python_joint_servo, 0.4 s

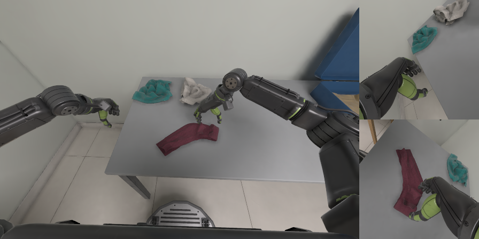R joints 74 37 -75 92 86 -76 -24, 487 -124 863, -7 -26 -96, 23 94 -27, 75, tips 15 2 124, 21 92 125, 4 92 125, -12 92 121, -28 94 107. L joints 60 74 -63 122 57 -65 45, 459 302 899, 0 0 -100, -100 9 0, 51, tips 15 -14 124, 21 -80 125, 4 -80 125, -13 -80 122, -28 -83 110. Torso joints 368. Base. Head 1 50. Camera 100 3 1332, 64 2 -77, 3 -100 0
right.servo_j([1.283, 0.644, -1.302, 1.599, 1.500, -1.330, -0.427])
right.gripper.move(0.075)
right.move_thumb(0.015, 0.002, 0.124)
right.move_index(0.021, 0.092, 0.125)
right.move_middle(0.004, 0.092, 0.125)
right.move_ring(-0.012, 0.092, 0.121)
right.move_little(-0.028, 0.094, 0.107)
left.servo_j([1.055, 1.294, -1.093, 2.122, 1.000, -1.143, 0.788])
left.gripper.move(0.051)
left.move_thumb(0.015, -0.014, 0.124)
left.move_index(0.021, -0.080, 0.125)
left.move_middle(0.004, -0.080, 0.125)
left.move_ring(-0.013, -0.080, 0.122)
left.move_little(-0.028, -0.083, 0.110)
torso.move(0.368)
base.move(0.000, 0.000, 0.000)
head.move(0.026, 0.872)

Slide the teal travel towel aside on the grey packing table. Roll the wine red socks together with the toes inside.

right.servo_j([1.125, 0.775, -1.206, 1.651, 1.588, -1.120, -0.580])
right.gripper.move(0.095)
right.move_thumb(0.015, -0.009, 0.124)
right.move_index(0.021, 0.102, 0.125)
right.move_middle(0.004, 0.102, 0.125)
right.move_ring(-0.012, 0.103, 0.122)
right.move_little(-0.028, 0.101, 0.104)
left.gripper.move(0.052)
left.move_index(0.021, -0.079, 0.125)
